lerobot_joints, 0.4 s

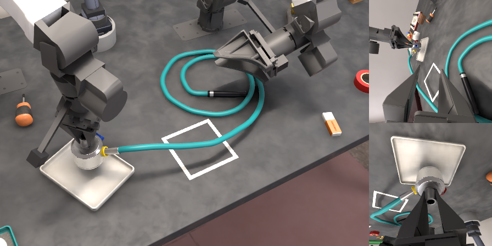R joints 25 17 90 78 75 -111, 367 -149 93, -19 20 -96, -71 -71 0, 19. L joints -9 16 117 73 23 -14, 289 182 117, -3 -94 -35, -24 35 -91, 40. Camera 913 -264 800, -55 33 -77, 45 89 6
{"right_j1.pos": 25.4, "right_j2.pos": 17.1, "right_j3.pos": 90.0, "right_j4.pos": 78.2, "right_j5.pos": 74.8, "right_j6.pos": -110.5, "right_grip.pos": 26, "left_j1.pos": -9.1, "left_j2.pos": 16.3, "left_j3.pos": 117.3, "left_j4.pos": 72.8, "left_j5.pos": 23.0, "left_j6.pos": -13.8, "left_grip.pos": 54}

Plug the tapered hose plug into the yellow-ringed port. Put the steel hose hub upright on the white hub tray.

{"right_j1.pos": 24.5, "right_j2.pos": 16.7, "right_j3.pos": 90.8, "right_j4.pos": 77.8, "right_j5.pos": 76.2, "right_j6.pos": -112.7, "right_grip.pos": 13, "left_j1.pos": -9.1, "left_j2.pos": 16.3, "left_j3.pos": 117.3, "left_j4.pos": 72.8, "left_j5.pos": 23.0, "left_j6.pos": -13.8, "left_grip.pos": 54}
